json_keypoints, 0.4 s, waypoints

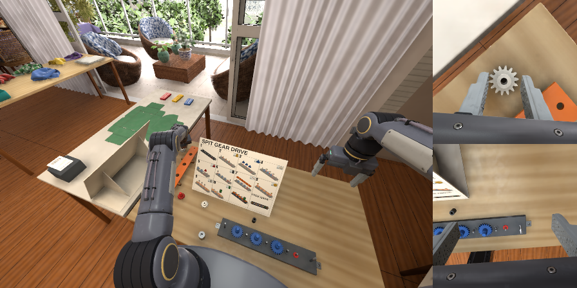R 481 -239 1122, 0 0 -100, 0 -100 0, 110. L 672 499 817, 27 26 -93, 69 -72 0, 38. Base. Camera 50 29 1597, 66 25 -71, 35 -94 0
{"right": {"points": [481.3, -238.6, 1241.7, 481.0, -173.6, 1121.7, 481.1, -303.6, 1121.7]}, "left": {"points": [639.8, 467.7, 928.7, 692.0, 478.0, 817.3, 652.3, 519.7, 817.5]}, "base": [0.0, 0.0, 0.000]}

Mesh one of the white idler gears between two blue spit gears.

{"right": {"points": [481.3, -238.8, 1241.7, 481.0, -173.7, 1121.7, 481.1, -303.7, 1121.6]}, "left": {"points": [639.9, 467.7, 919.7, 692.4, 478.0, 808.5, 652.6, 519.7, 808.5]}, "base": [-0.3, -0.1, 0.000]}
